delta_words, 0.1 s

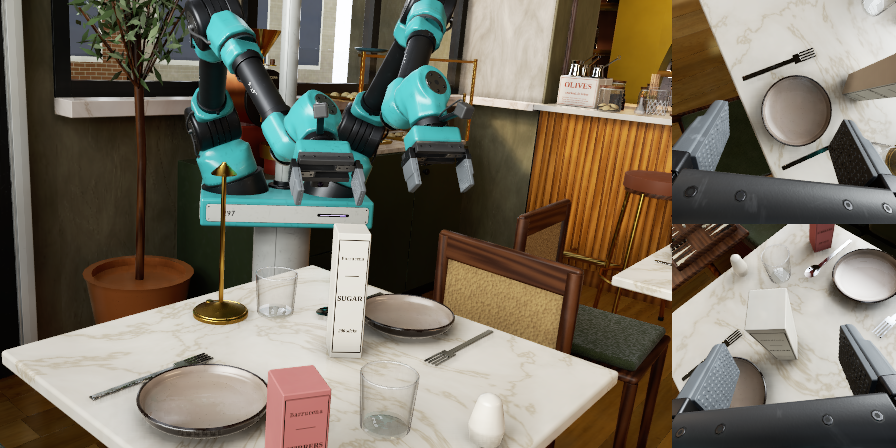R 5 232 1099, 20 56 -80, -97 0 -24, 94. L 205 221 1203, 18 81 -56, -95 0 -30, 94. Camera 482, 2 25 97, 100 -7 0

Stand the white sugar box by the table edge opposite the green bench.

R left 36 up 39 away 18 tipaway 3 cw 4 L left 39 up 2 near 19 tipnear 2 cw 3 tipright 1
